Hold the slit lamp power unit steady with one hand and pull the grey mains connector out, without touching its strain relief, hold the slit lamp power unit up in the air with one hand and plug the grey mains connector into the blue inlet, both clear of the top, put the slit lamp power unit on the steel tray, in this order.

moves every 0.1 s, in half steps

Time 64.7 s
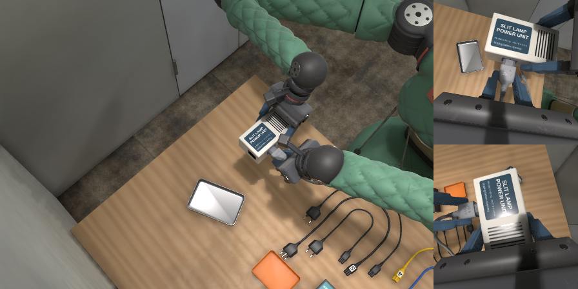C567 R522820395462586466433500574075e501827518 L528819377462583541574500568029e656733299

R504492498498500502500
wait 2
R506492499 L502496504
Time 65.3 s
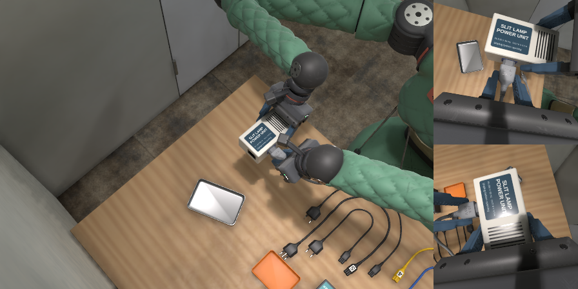C567 R522820395462586466434500575075e501827518 L528818377462583541574500568029e656732299

R513492491498492500500 L493496513e476510504
R513492489498492500500 L490496515504500502500e473510505
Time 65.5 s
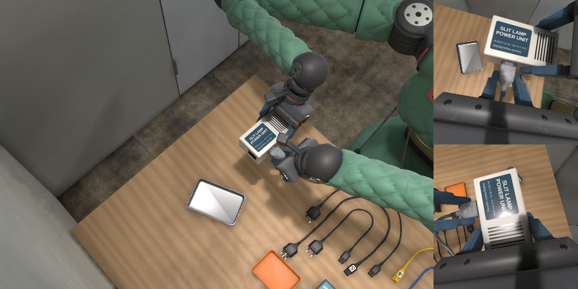C567 R523820395462586466433500574075e501827517 L527819377462583541573500568029e655732300

R517492488496488500500 L488496519e472512503
R520494484 L486496521504500504500
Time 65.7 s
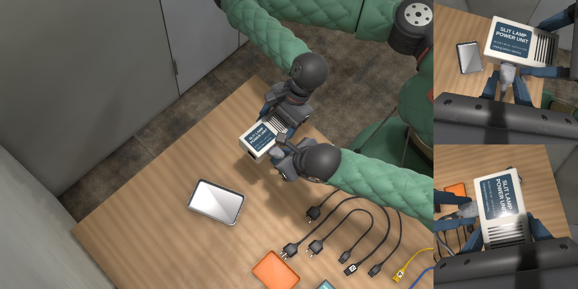C567 R523820395462586466433500575075e501827517 L527818378462583541573500568029e655732301

R522494482496484498500 L486496523505500507500
R520494482496484498500 L488496521
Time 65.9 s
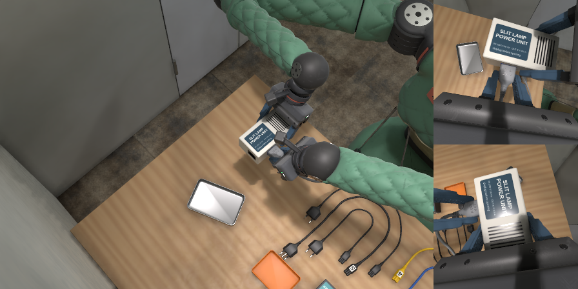C567 R523820395462586466433500574075e501827517 L526818378462583541573500568029e654731301

R520494482
R518494486496488500500 L492498519
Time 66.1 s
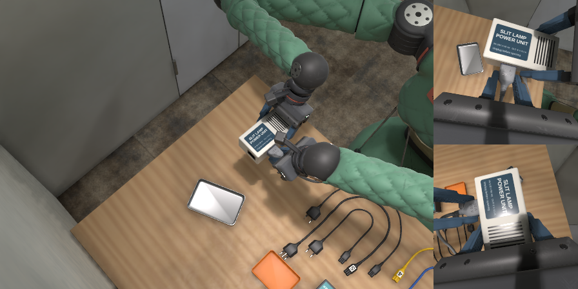C567 R523820395462586466433500574076e501827517 L526818378462583541573500568029e654731301

R515494489496490500500 L494498516504500502500
R509494493498494500500 L499498510
